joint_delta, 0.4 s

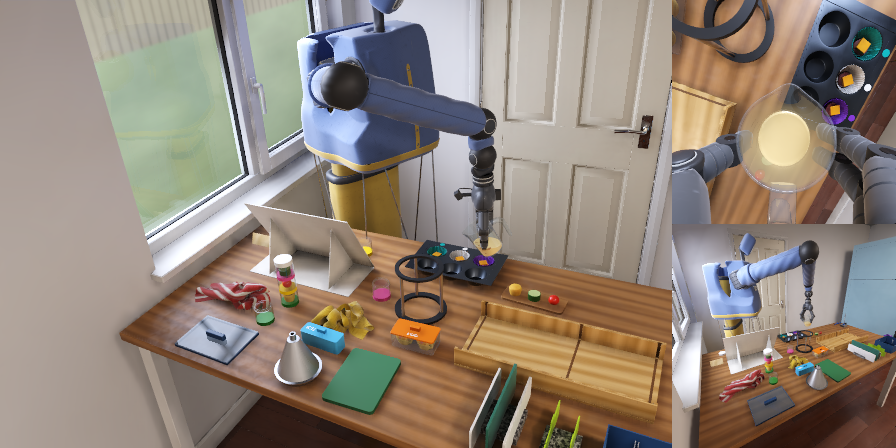R joints 108 27 -120 117 -62 5 41, 658 -72 215, 1 4 -100, -71 70 3, 70, tips 0 -47 176, 15 47 178, -15 45 178. Torso joints 847. Base. Camera 1796 -1179 1132, -78 41 -47, 51 85 -10

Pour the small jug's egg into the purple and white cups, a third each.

R495475506543539460383486t500516497i500486498m500488498 T501 B500500500
